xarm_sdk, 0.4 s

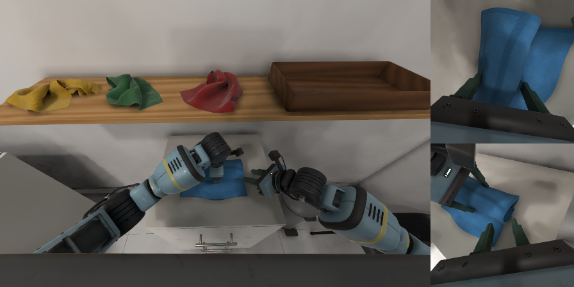R 459 -136 822, 51 50 -70, 69 -72 -1, 37. L 501 -2 789, 21 0 -98, -98 -4 -21, 83. Base. Head 0 49. Camera 186 0 1323, 66 0 -75, 0 -100 0
right.set_servo_cartesian([459.4, -136.2, 821.7, -179.1, -45.6, 43.2])
right.set_gripper_position(286)
left.set_servo_cartesian([501.5, -2.2, 789.0, -168.1, -0.6, -87.9])
left.set_gripper_position(644)
base.move(0.0, 0.0, 0.0)
head.move(0.1, 48.8)

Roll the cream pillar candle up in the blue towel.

right.set_servo_cartesian([459.5, -136.5, 821.6, -179.0, -45.6, 43.1])
left.set_servo_cartesian([505.3, -2.9, 784.6, -174.9, -0.8, -87.8])
base.move(0.2, 0.1, 0.0)
head.move(0.1, 48.7)
